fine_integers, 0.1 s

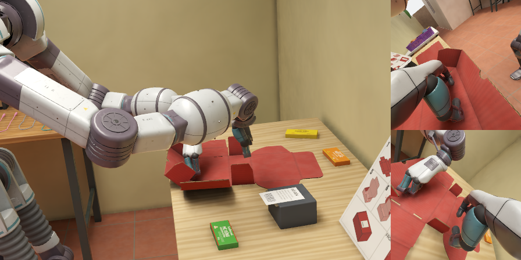R 764 38 115, 17 1 -98, 3 100 2, 16, tips 24 33 133, 26 84 135, 9 54 93. L 578 137 0, 0 -1 -100, 3 100 -1, 25, tips 24 -27 132, 25 -90 133, 9 -54 93. Base. Camera 641 -1610 823, -2 94 -35, 100 -1 -8
76417,3840,11490,511,29665,216,1556,2405,3285,13325,2591,8378,13503,891,5385,9250,57760,13726,36,423,31375,-142,2492,2402,-2673,13223,2508,-8989,13319,861,-5423,9291,0,0,0

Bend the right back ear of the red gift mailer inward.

76525,3817,11091,549,29608,171,1569,2410,3279,13317,2621,8305,13519,893,5451,9178,57549,13884,-1215,451,31448,-83,2575,2468,-2625,13303,2414,-9039,13465,863,-5437,9254,7,-13,-3
